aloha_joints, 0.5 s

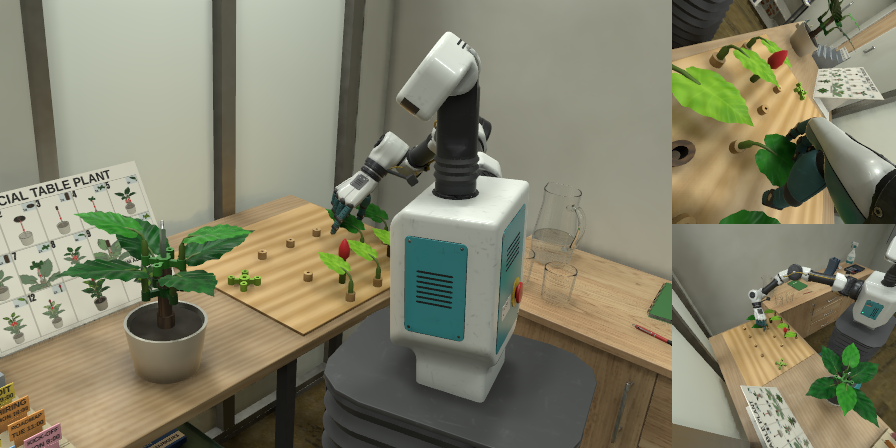R joints -55 112 54 9 67 34, 449 -573 73, 27 -6 -96, 25 97 1, 56, tips 15 -2 124, 15 95 125, 6 43 74, -10 40 66, -21 39 59. Torso joints 273. Base. Camera -246 997 823, 38 -83 -40, -90 -44 6
[-0.957, 1.950, 0.943, 0.152, 1.177, 0.595, 0.58, 0.015, -0.002, 0.124, 0.015, 0.095, 0.125, 0.006, 0.043, 0.074, -0.010, 0.040, 0.066, -0.021, 0.039, 0.059, 0.273, 0.000, 0.000, 0.000]

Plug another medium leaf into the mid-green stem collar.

[-0.956, 1.949, 0.943, 0.151, 1.177, 0.595, 0.24, 0.015, 0.013, 0.124, 0.015, 0.078, 0.125, 0.006, 0.043, 0.073, -0.010, 0.040, 0.065, -0.021, 0.039, 0.059, 0.273, 0.000, 0.000, -0.001]
